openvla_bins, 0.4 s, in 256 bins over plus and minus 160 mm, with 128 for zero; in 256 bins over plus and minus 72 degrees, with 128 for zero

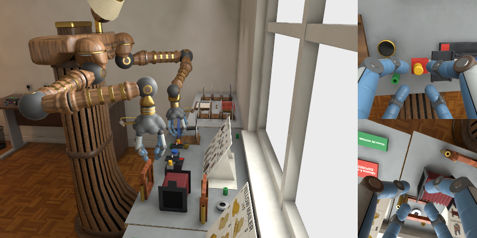R -116 145 1116, 2 94 34, 58 -29 76, 44, tips 0 -32 179, 32 0 179, 0 32 179, -32 0 179. L -4 92 1759, 10 96 26, 58 15 -80, 49, tips 0 35 179, 33 0 178, 0 -34 179, -34 0 179. Base. Camera 835, -2 -94 -34

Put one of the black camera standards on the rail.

128 128 128 128 128 128 58 128 128 128 128 128 128 128 128 128 128 128 128 132 67 149 127 102 122 101 128 134 128 135 128 128 128 122 128 122 128 128 128 128 128
